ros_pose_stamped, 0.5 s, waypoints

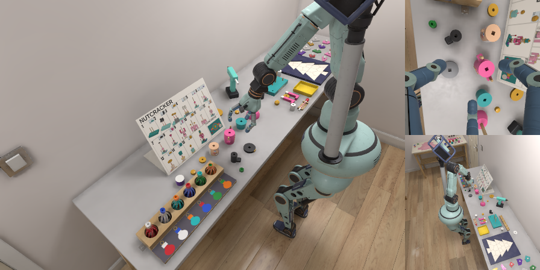R 286 283 183, 22 22 -95, 89 -44 10, 88, tips 0 -52 147, 45 26 147, -45 26 147. Base. Camera -180 1039 970, 49 -52 -70, -76 -64 -6
pose: {position: {x: 0.2856, y: 0.2829, z: 0.1829}, orientation: {x: -0.835, y: -0.527, z: -0.153, w: 0.035}}
gripper: {position: 0.0883}
thumb: {thumb_x: 0.0000, thumb_y: -0.0520, thumb_z: 0.1468}
index: {index_x: 0.0451, index_y: 0.0258, index_z: 0.1466}
middle: {middle_x: -0.0455, middle_y: 0.0262, middle_z: 0.1467}
base: {forward: 0.0000, left: 0.0000, turn_left: 0.000}

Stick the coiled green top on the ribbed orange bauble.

pose: {position: {x: 0.3928, y: 0.1405, z: 0.2638}, orientation: {x: -0.780, y: -0.545, z: -0.301, w: 0.059}}
gripper: {position: 0.0888}
thumb: {thumb_x: 0.0000, thumb_y: -0.0520, thumb_z: 0.1465}
index: {index_x: 0.0456, index_y: 0.0262, index_z: 0.1465}
middle: {middle_x: -0.0458, middle_y: 0.0264, middle_z: 0.1467}
base: {forward: -0.0001, left: 0.0002, turn_left: 0.000}
